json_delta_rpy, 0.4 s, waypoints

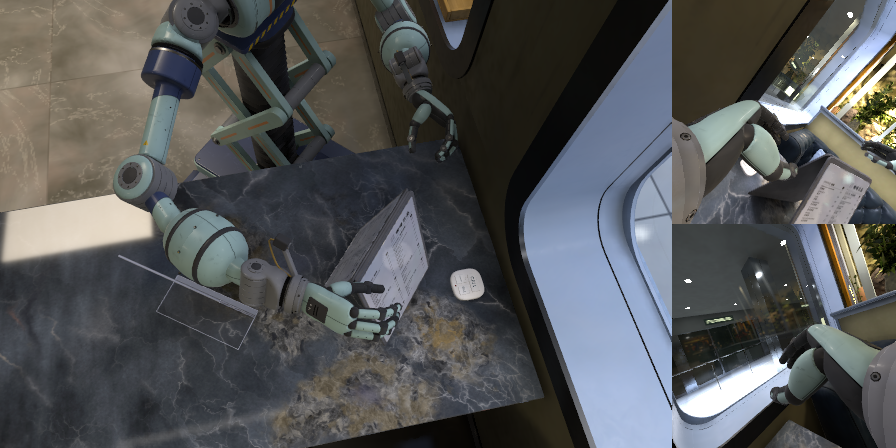R 696 -487 1123, 60 71 -37, 78 -42 46, 40, tips 15 19 124, 21 74 126, 4 75 125, -12 75 122. L 589 -138 1036, 25 -94 -22, -97 -22 -13, 40, tips 15 -19 124, 21 -74 126, 4 -74 125, -12 -75 122. Camera 770 -749 1998, -23 34 -91, 83 56 0

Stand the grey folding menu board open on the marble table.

{"right": {"position": {"x": -60.4, "y": -32.5, "z": -72.2}, "rotation": {"roll": -6.3, "pitch": 25.0, "yaw": 4.4}, "thumb": {"thumb_x": 0.6, "thumb_y": 0.2, "thumb_z": 0.7}, "index": {"index_x": 0.0, "index_y": 0.2, "index_z": 0.0}, "ring": {"ring_x": 0.0, "ring_y": 0.1, "ring_z": 0.0}}, "left": {"position": {"x": 29.5, "y": -28.1, "z": -38.5}, "rotation": {"roll": 3.6, "pitch": -4.4, "yaw": -2.6}, "thumb": {"thumb_x": -0.3, "thumb_y": -0.3, "thumb_z": -0.2}, "index": {"index_x": 0.0, "index_y": -0.2, "index_z": 0.0}, "middle": {"middle_x": 0.0, "middle_y": 0.1, "middle_z": 0.0}, "ring": {"ring_x": 0.0, "ring_y": -0.2, "ring_z": 0.0}}}
